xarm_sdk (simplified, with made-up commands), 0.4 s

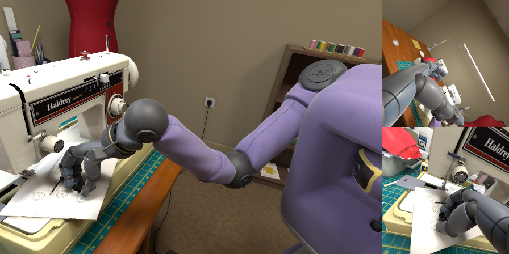R 677 -308 112, 26 10 -96, 48 -88 3, 19, tips 17 23 106, 26 58 106, 7 58 106. L 514 90 486, 5 -98 17, -98 -1 22, 83, tips 17 11 104, 26 -92 107, 7 -92 107. Camera 683 62 447, -47 -74 -47, -87 47 14
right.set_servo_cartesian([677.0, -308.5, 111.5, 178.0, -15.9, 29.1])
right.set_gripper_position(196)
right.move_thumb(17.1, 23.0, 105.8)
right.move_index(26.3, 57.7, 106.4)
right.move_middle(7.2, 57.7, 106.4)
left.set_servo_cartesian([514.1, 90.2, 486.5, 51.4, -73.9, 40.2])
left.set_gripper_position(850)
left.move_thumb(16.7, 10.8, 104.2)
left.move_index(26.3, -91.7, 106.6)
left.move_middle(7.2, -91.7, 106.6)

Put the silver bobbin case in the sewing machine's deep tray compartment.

right.set_gripper_position(24)
right.move_thumb(17.2, 31.2, 103.8)
right.move_index(26.3, 53.6, 104.6)
right.move_middle(7.2, 56.6, 105.6)
left.set_servo_cartesian([514.1, 90.2, 486.5, 51.3, -73.9, 40.3])
